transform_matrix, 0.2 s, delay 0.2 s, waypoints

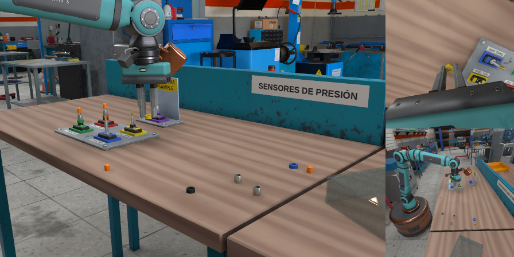R 803 59 93, 0 -1 -100, -82 57 0, 17. Camera 543 -873 296, 36 90 -25, 92 -38 -2
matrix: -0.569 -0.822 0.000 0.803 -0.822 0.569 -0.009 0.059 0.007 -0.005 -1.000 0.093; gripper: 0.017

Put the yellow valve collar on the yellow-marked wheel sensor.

matrix: -0.561 -0.828 -0.001 0.795 -0.828 0.561 0.001 0.163 0.000 0.002 -1.000 0.107; gripper: 0.000
